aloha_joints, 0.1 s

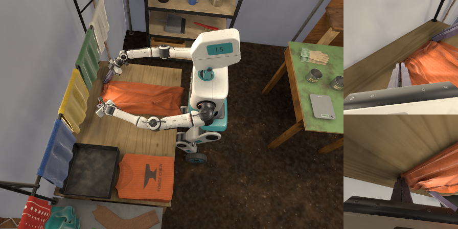R joints 73 13 -63 29 88 -47 -31, 781 -123 819, 55 46 -70, -57 82 9, 2. L joints 75 13 -74 33 -87 44 -24, 778 98 821, 55 -45 -70, -57 -82 8, 5. Torso joints 282. Base. Camera 264 866 2304, -1 -46 -89, -99 -9 6
[1.315, 0.227, -1.283, 0.574, -1.518, 0.760, -0.425, 0.04, 1.277, 0.225, -1.097, 0.510, 1.536, -0.823, -0.536, 0.02, 0.282, 0.000, 0.000, 0.000]

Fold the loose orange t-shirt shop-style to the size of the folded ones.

[1.311, 0.223, -1.289, 0.575, -1.522, 0.760, -0.415, 0.05, 1.276, 0.219, -1.103, 0.508, 1.530, -0.824, -0.529, 0.00, 0.282, 0.000, 0.000, 0.000]
